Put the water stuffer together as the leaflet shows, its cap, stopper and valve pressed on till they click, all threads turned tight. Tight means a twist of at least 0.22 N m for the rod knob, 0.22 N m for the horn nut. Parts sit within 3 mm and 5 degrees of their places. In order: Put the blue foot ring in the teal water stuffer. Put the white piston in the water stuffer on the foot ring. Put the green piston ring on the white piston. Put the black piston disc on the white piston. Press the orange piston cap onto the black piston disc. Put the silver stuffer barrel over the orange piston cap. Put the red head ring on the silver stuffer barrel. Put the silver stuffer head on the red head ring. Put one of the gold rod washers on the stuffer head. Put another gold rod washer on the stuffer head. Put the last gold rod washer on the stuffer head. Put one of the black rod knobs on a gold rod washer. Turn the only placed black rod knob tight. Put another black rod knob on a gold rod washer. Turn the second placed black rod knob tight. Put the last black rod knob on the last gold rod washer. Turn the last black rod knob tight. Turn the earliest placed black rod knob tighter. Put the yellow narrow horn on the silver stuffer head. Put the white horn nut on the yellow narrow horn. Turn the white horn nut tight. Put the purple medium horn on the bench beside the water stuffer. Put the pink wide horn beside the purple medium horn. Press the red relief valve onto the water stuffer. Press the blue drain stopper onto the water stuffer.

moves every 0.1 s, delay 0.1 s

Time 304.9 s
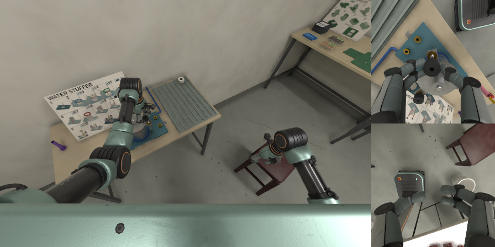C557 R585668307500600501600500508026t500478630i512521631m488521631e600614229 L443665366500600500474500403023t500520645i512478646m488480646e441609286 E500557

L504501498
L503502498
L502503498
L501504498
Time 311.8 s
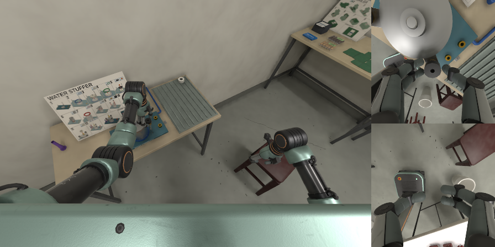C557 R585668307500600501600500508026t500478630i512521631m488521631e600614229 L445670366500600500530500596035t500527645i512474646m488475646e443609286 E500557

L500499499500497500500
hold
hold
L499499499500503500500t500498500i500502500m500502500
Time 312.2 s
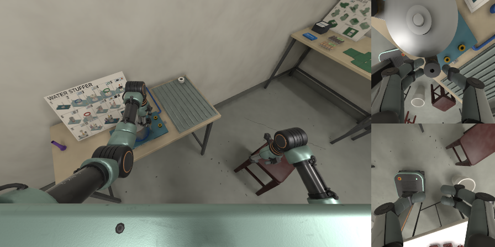C557 R585668307500600501600500508026t500478630i512521631m488521631e600614229 L446670366500600500527500596035t500527645i512474646m488475646e443609287 E500557

L499499499500506500500t500495500i500504500m500505500
L499499499500509500500
L499499499500513500500t500495500i500504500m500505500
L500499499500529500500t500501500i500504500m500499500
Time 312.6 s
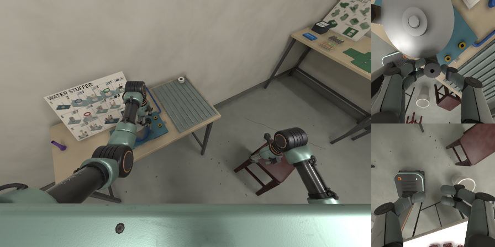C557 R585668307500600501600500508026t500478630i512521631m488521631e600614229 L445670366500600499537501593028t500523645i512478646m488477647e443609287 E500557

L500499499500546500500t500501500i500504501
L499499498501553500500i500504501
L499499498500555499500i500505500
L500500498500555499500t500499500i500502500m500501500
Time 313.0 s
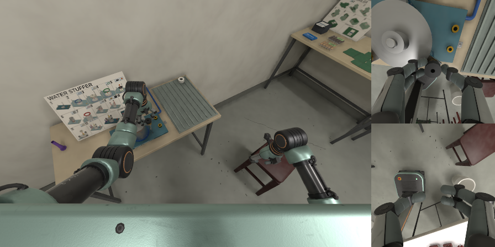C557 R585668307500600501600500508026t500478630i512521631m488521631e600614229 L446670366500600500587500549029t500524646i512481647m488476647e444609286 E500557

L500499498500555500500t500492498i500505498m500505499
L500499497500555500500t500487496i500508497m500509498
L499499498500556500500t500484495i500511496m500510497
L498499498500556500500t500486495
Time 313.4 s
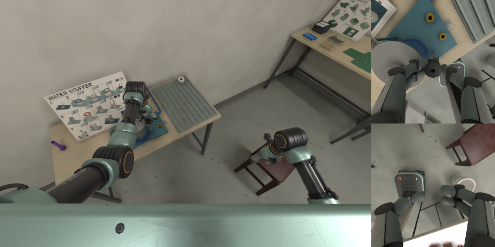C557 R585668307500600501600500508026t500478630i512521631m488521631e600614228 L446670366500600500595500470024t500522645i512483647m488479646e444609286 E500557

L497499497500556500500t500485495i500511496m500510497
L497499497500555500500
L497499498500555500500
L496499498500556500500
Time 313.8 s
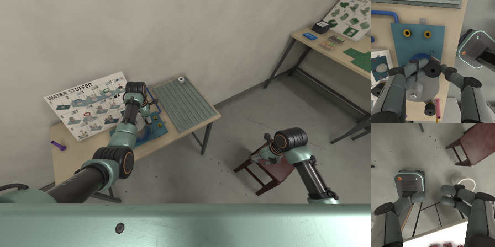C557 R585668307499600501600501508026t500478630i512521631m488521631e600614228 L446670366500600500542500409023t500522645i512483647m488480646e443609286 E500557

L496499498500556500500
L496499499500556500500
L495499500500555500500
L495499500500555500500
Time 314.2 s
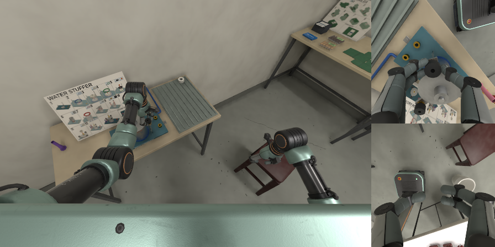C557 R585668307499600501600500508026t500478630i512521631m488521631e600614229 L446670365500600500461500408023t500522645i512483647m488480646e443610286 E500557

L496499500500556500500
L496499501500555500500
L496499501500556500500
L496499501501555500500
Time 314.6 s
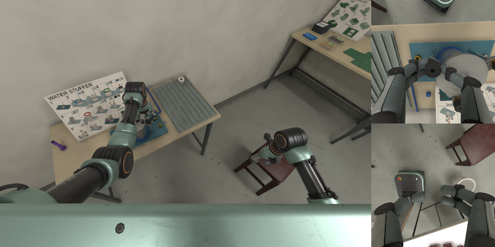C557 R585668307499600501600500508026t500478630i512521631m488521631e600614229 L446670366500600499406500467023t500521645i512482647m488479646e443609286 E500557

L497499502501555500500
L497499502501556500500
L498499502501555500500
L498499502501556500500
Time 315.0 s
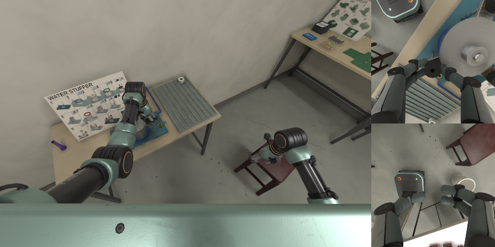C557 R585668307500600501600500508026t500478630i512521631m488521631e600614229 L445670366500600500412501547023t500521645i512482647m488479646e443609287 E500557

L499499501500554500500
L499499501500546500500
L499499501501537500500
L499499500501521500500t500488496m500510497
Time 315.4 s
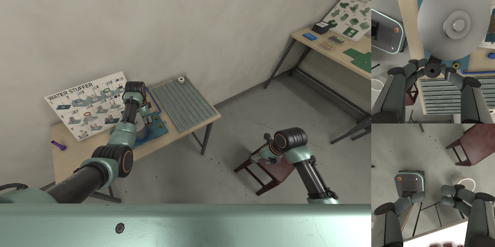C557 R585668307500600501600500508026t500478630i512521631m488521631e600614229 L445670366500600499471501596023t500521645i512482647m488479646e443609287 E500557

Lt500487495i500513496m500511497
hold
Lt500488496i500511496m500510497
Lt500491497i500509497m500508498
L499499500500495500500t500497499i500503499m500503499
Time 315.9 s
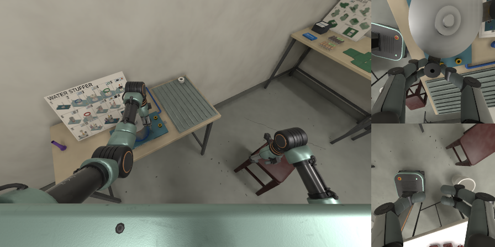C557 R585668307500600501600500508026t500478630i512521631m488521631e600614229 L445670366500600499478501598023t500521645i512482647m488479646e443609287 E500557

L499499500500489500500t500501500i500499500m500499500
L499499500501476500500t500502500i500498500m500498500
L499499500501463500500t500503500i500497500m500497500
L499499499500453500500t500504500i500496500m500497500
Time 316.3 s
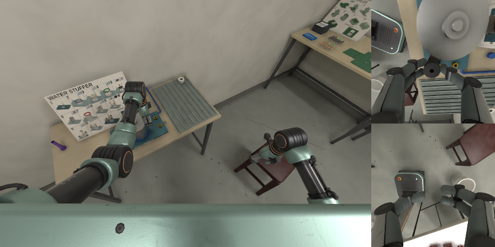C557 R585667307500600501600500508026t500478630i512521631m488521631e600614229 L445670366500600500454500589028t500523645i512479647m488475647e443609287 E500557

L500499499500447500500t500504500i500494499m500497500
L500499499500445500500i500495499m500498500
L500500498500445500500i500497499m500501500
L499499498500444500500i500499500
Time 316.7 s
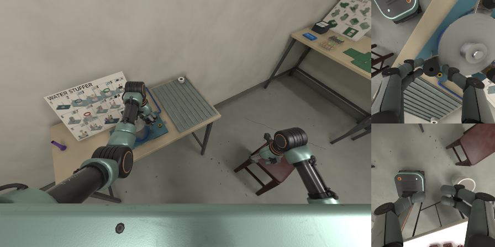C557 R585668307500600501600500508026t500478630i512521631m488521631e600614229 L445670366500600500404500529037t500527645i512474646m488473647e443609286 E500557

L499499498500445500500i500501500
L499499498500444500500
L499499498500444500500
L500499498500446500500
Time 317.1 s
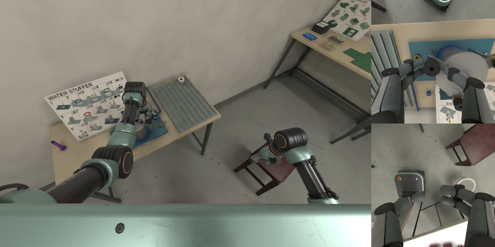C557 R585667307500600501600500508026t500478630i512521631m488521631e600614229 L445670366500600500420500440036t500527645i512474646m488474647e443609286 E500557

L500499498500445500500
L500499499500445500500
L500499499500445500500
L500499499500445500500
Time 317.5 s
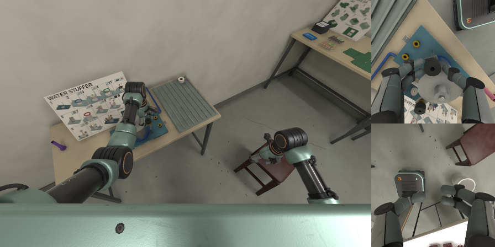C557 R585668307500600501600500508026t500478630i512521631m488521631e600614229 L445670366500600500479500402036t500527645i512474646m488474647e443609286 E500557

L500499499500445500500
L500499499500444500500
L500499499500445500500
L500499499500444500500
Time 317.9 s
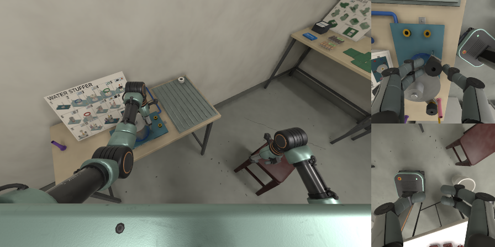C557 R585668307500600501600500508026t500478630i512521631m488521631e600614229 L446670366500600499558499419036t500527645i512474646m488474647e443609286 E500557

L500499499500445500500
L500499499500444500500
L499499500500446501500
L499499500500445501500
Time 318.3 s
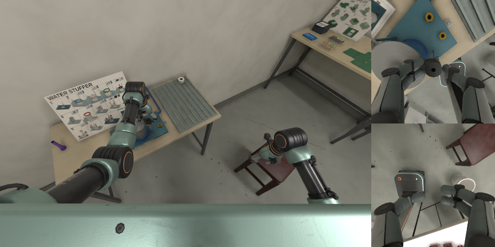C557 R585668307500600501600500508026t500478630i512521631m488521631e600614229 L446670366500600499599500489036t500527645i512474646m488474647e443609286 E500557

L500499499501445500500
L499499499501444500500
L499499499500446500500
L499499500500445500500
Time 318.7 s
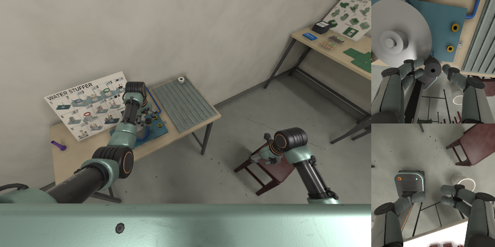C557 R585668307500600501600500508026t500478630i512521631m488521631e600614229 L446670366500600500576500565036t500527645i512474646m488474647e443609286 E500557

L499500499500449500500
L499499499500467500500
L499499499
hold
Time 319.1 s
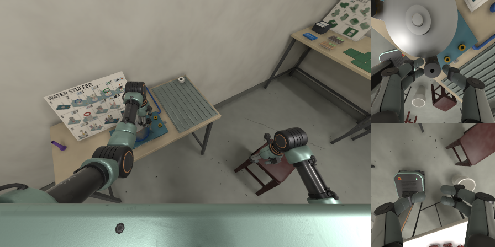C557 R585668307500600501600500508026t500478630i512521631m488521631e600614229 L446670366500600500527500596036t500527645i512474646m488474647e443609286 E500557

hold
L499499499500503500500t500495500i500504500m500505500
L499499499500506500500
L500499499500508500500t500495500i500504500m500505500
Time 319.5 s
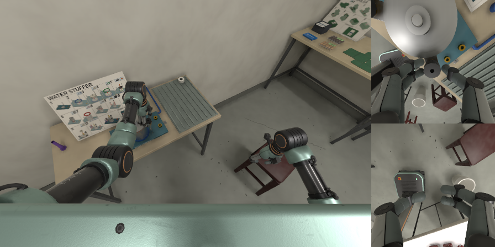C557 R585668307500600501600500508026t500478630i512521631m488521631e600614229 L445670366500600500529500596032t500525645i512476646m488476647e443609287 E500557

L500499499500513500500t500495500i500504500m500500499
L500499499500529500500t500499500i500504500
L500499498500546500500i500504501m500499500
L500499498500554499500t500501499i500504500
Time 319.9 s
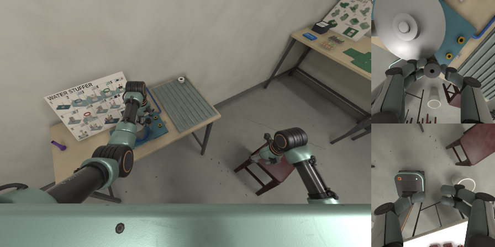C557 R585668307500600500600500508026t500478630i512521631m488521631e600614228 L446670366500600500567501574027t500523646i512480647m488477646e444609286 E500557

L500499497500555499500t500494498i500502499m500502499
L500499497500554500500t500488496i500505497m500507498
L500500497500555500500t500483495i500508497m500510497
L498499497500555500500i500509497
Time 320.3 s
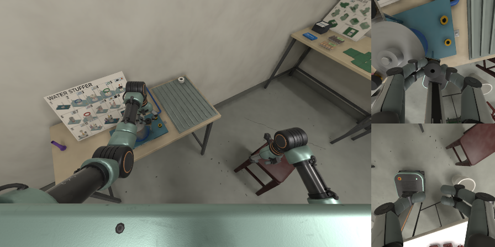C557 R585668307500600501600500508026t500478630i512521631m488521631e600614228 L446670366500600500599500512025t500522645i512481646m488479646e444609286 E500557

L497499497500556500500t500485495
L497499497500556500500m500509498
L496499497500556500500
L496499498500556500500
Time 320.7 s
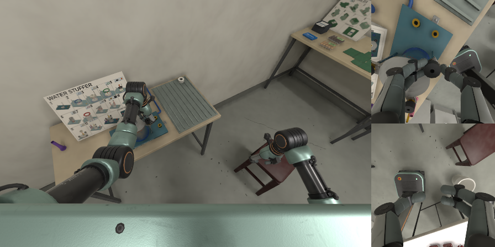C557 R585668307499600501600501508026t500478630i512521631m488521631e600614228 L446670366500600500575500434024t500521645i512481646m488479646e443609286 E500557

L495499498500556500500
L495499499500555500500
L495499499500555500500
L495499500501556500500
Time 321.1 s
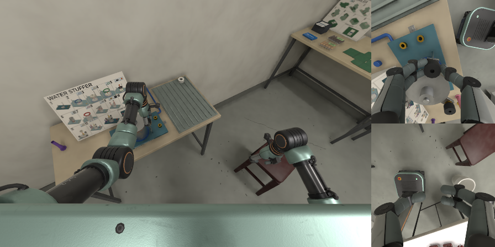C557 R585668307499600501600501508026t500478630i512521631m488521631e600614229 L446670365500600499503499400024t500521645i512481646m488479646e443609286 E500557

L495499500501556500500
L495499501500555500500
L495499502500556500500
L496499502501555500500
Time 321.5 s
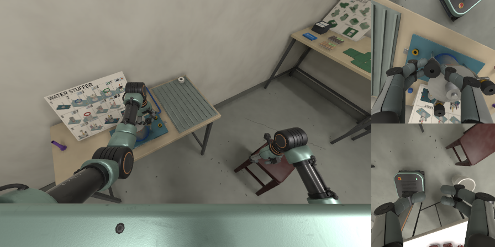C557 R585668307499600501600500508026t500478630i512521631m488521631e600614229 L446670365500600499427500431024t500521645i512481646m488479646e443610286 E500557

L496499502501554500500
L497499502501555500500
L498499503501556500500
L498499503501556500500
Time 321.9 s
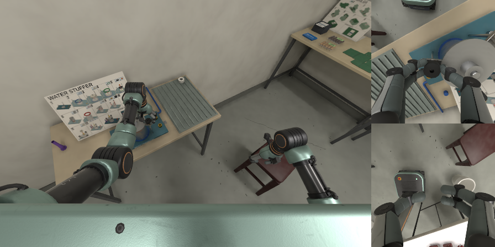C557 R585668308500600501600500508026t500478630i512521631m488521631e600614229 L445671366500600499400500506024t500520645i512481646m488478646e443609286 E500557

L499499502500556500500
L499499502500555500500
L500499501501553500500
L500499501501547500500
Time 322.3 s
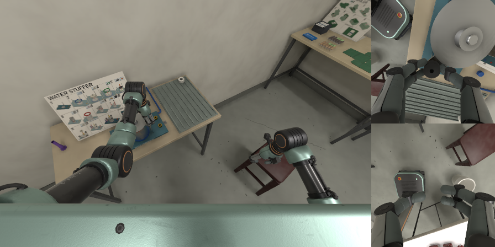C557 R585668307500600501600500508026t500478630i512521631m488521631e600614229 L445671366500600499438501578024t500520645i512481646m488478646e443609287 E500557

L500499500501536500500
L500499500500521500500
L500499499500508500500t500489496i500509497m500508497
L500499499t500491497i500507498m500507498
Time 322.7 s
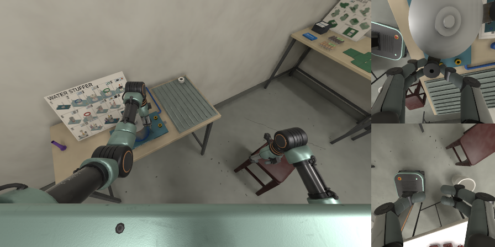C557 R585667307500600501600500508026t500478630i512521631m488521631e600614229 L445671366500600499478501597024t500520645i512481646m488478646e443609287 E500557

hold
L500499499500499500500t500493498i500505499m500505499
L500499499500495500500t500498499i500502499m500502499
L500499499500489500500t500501500i500499500m500499500
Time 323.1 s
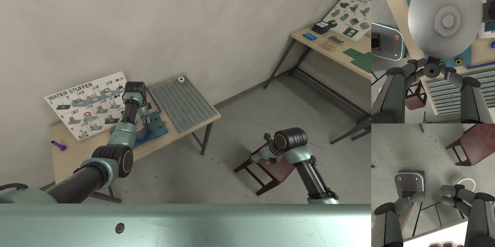C557 R585667307500600501600500508026t500478630i512521631m488521631e600614229 L445670366500600499476501597024t500521646i512480647m488478646e443609287 E500557

L500499499501476500500t500502500i500498500m500498500
L500499499501463500500t500503500i500497500m500497500
L499499499500454500500t500504500i500496500m500497500
L499499499500448500500
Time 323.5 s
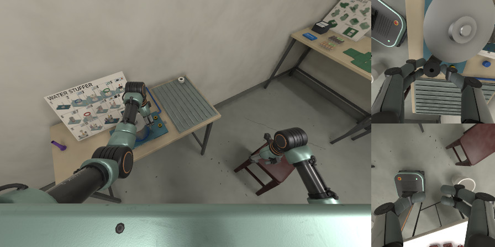C557 R585668307500600501600500508026t500478630i512521631m488521631e600614229 L445670366500600500438500579030t500523646i512477647m488475646e443609286 E500557

L499499499500446500500m500501500
L499500498500444500500t500501500i500499500
L499500498500444500500t500501500i500499500m500501500
L499499498500445500500
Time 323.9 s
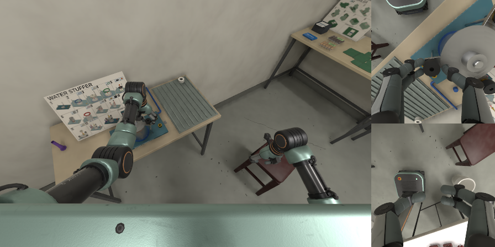C557 R585668307500600501600500508026t500478630i512521631m488521631e600614229 L445671366500600500400500508034t500526646i512475647m488475646e443609286 E500557

L499499498500445500500
L499499498500444500500
L500499498500445500500
L500499499500445500500
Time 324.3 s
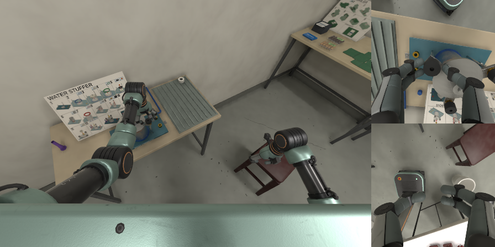C557 R585667307500600501600500508026t500478630i512521631m488521631e600614229 L445671366500600500433500425035t500527646i512474647m488475646e443609286 E500557

L500499499500444500500
L500499499500444500500
L500499499500445500500
L500499499500445500500
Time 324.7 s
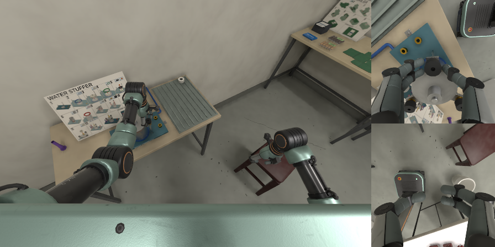C557 R585668307500600501600500508026t500478630i512521631m488521631e600614229 L445671366500600499500499400035t500527646i512474647m488475646e443609286 E500557

L500499499500444500500
L500499499500445500500
L500499499500445500500
L500499499500446500500
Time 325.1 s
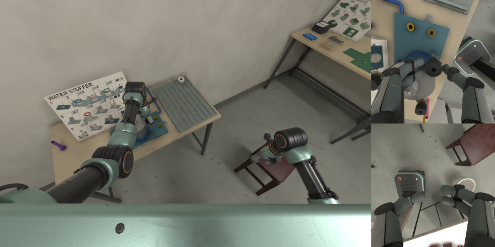C557 R585668307500600501600500508026t500478630i512521631m488521631e600614229 L446671366500600499574499433035t500527646i512474647m488475646e443609286 E500557

L499499499500446501500
L499499499500444501500
L500499500501445500500
L500499500501445500500
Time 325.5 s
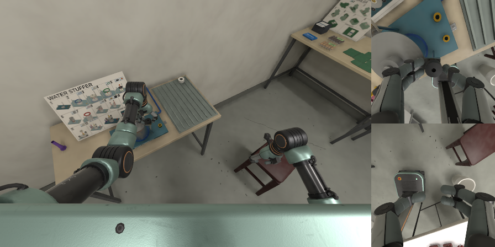C557 R585668307500600501600500508026t500478630i512521631m488521631e600614229 L446671366500600499600500509035t500527646i512474647m488475646e443609286 E500557

L499499499500444500500
L499499499500445500500
L499499499500445500500
L499499499500449500500
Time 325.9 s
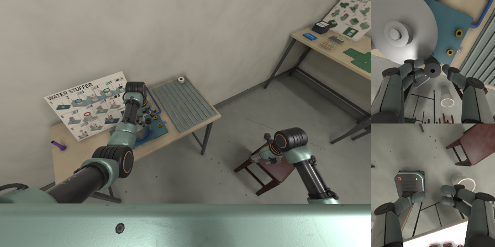C557 R585668307500600501600500508026t500478630i512521631m488521631e600614229 L446670366500600500552500585035t500527646i512474647m488475646e443609286 E500557

L499499499500468500500
hold
L499499499
L499499499500500500500
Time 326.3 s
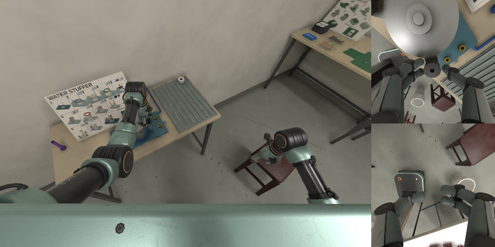C557 R585668307500600501600500508026t500478630i512521631m488521631e600614229 L446671366500600500526500597035t500527646i512474647m488475646e443609287 E500557

hold
L499499499500501500500t500495500i500504500m500503501
L499499499500503500500i500505500m500504501
L499499499500506500500t500494500i500505500m500505500
L500499499500508500500t500494500i500505500m500501500
L500499499500513500500t500499500i500505500
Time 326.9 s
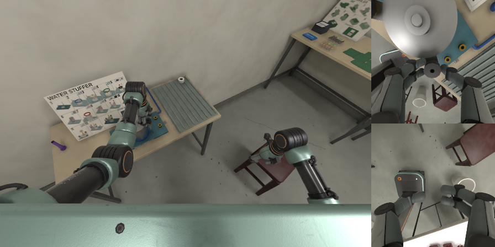C557 R585668307500600501600500508026t500478630i512521631m488521631e600614229 L445671366500600499531501595027t500522646i512479647m488477647e443609287 E500557

L500499498500529500500i500505500
L500499498500546500500t500495498i500503499m500505499
L500499498500553499500t500488496i500505498m500509498
L500500498500555499500t500483494i500508497m500511497
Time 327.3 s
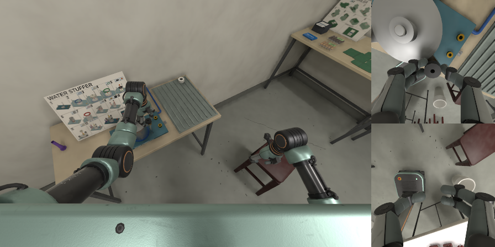C557 R585668307500600501600500508026t500478630i512521631m488521631e600614229 L446670366500600499567501574026t500522646i512482647m488478647e444609287 E500557

L500499497500556500500t500483493i500509496m500511496
L499499496500555500500t500483494
L498499496500556500500t500484494
L497499496500555500500i500509497
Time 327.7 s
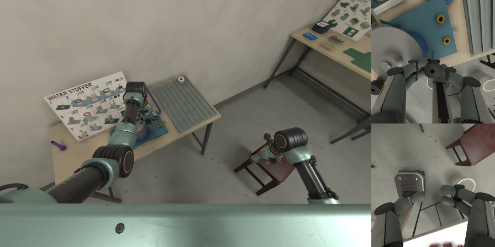C557 R585668307499600500600500508026t500478630i512521631m488521631e600614228 L446671366500600500600500490023t500521646i512482646m488479647e443609286 E500557

L497499497500555500500
L496499497500556500500
L496499497500556500500
L495499498500556500500
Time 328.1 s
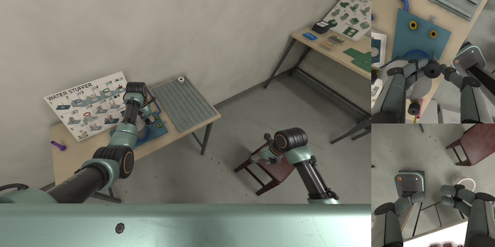C557 R585668307499600501600501508026t500478630i512521631m488521631e600614228 L446671366500600500568500427023t500521646i512482646m488479646e443609286 E500557

L495499498500555500500
L494499499500554500500
L494499500500555500500
L494499500501555500500
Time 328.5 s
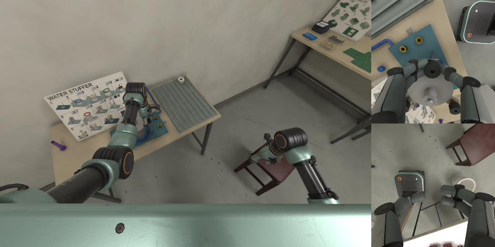C557 R585668307499600501600501508026t500478630i512521631m488521631e600614229 L446671365500600499492499400023t500521646i512482646m488479646e443609286 E500557

L495499501501555500500
L495499502501555501500
L495499502501555501500
L496499502500555500500
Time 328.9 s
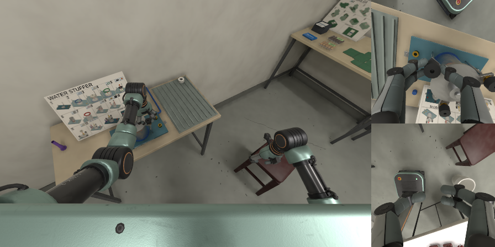C557 R585668308499600501600500508026t500478630i512521631m488521631e600614229 L446671365500600500421500439023t500520646i512482646m488479646e443610286 E500557

L496499503500555500500
L497499503501556500500
L498498503501556500500
L499498503501555500500
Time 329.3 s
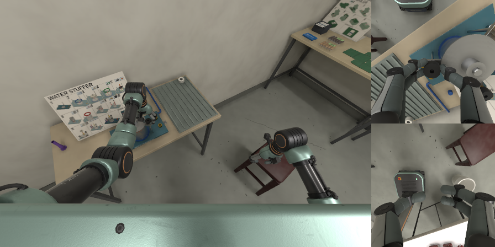C557 R585668308500600501600500508026t500478630i512521631m488521631e600614229 L445671366500600499401500517023t500520645i512481646m488478646e443609287 E500557

L499499502501555500500
L500499502501554500500
L500499501500546500500
L501499501500536500500
